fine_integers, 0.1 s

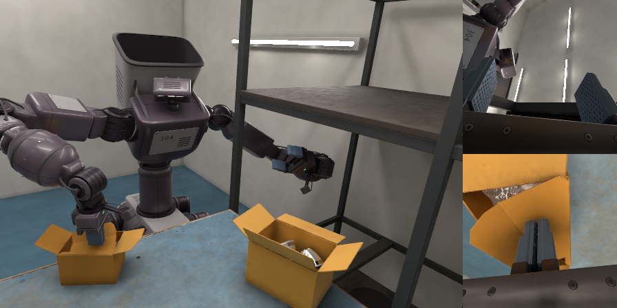R 575 -401 125, -7 5 -100, 85 -52 -8, 2. L 655 212 286, -36 -90 26, 68 -7 73, 94. Camera 1359 -552 633, -75 57 -32, 59 81 5
57495,-40056,12459,-26768,-14961,558,196,65462,21159,28557,13510,2281,-9366,9400

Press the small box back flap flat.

57594,-40061,12109,-26811,-14988,454,598,65468,21171,28545,13507,2281,-9366,9400
